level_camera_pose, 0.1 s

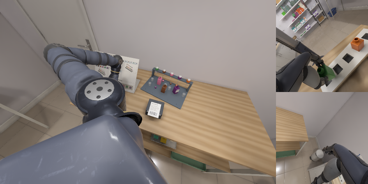R 469 199 -326, 0 100 0, 89 0 46, 96, tips 15 -12 123, 21 106 124, 4 106 125, -13 107 122, -28 104 102. L -197 550 472, -1 100 0, 42 0 91, 30, tips 15 -24 124, 24 -69 125, 6 -69 125, -10 -43 56, -22 -42 51. Base. Head 63 51. Camera 685, 0 77 63, 100 0 0
R617550168500600500589500546096t500500500i500500500m500500500r500500500l500500500 L451637368499600500542500591030t500500500i500500500m500500500r500500500l500500500 B500500500 E500500

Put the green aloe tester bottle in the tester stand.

L443640369499600500522500597015t503469490i498517495m500515494 E499500
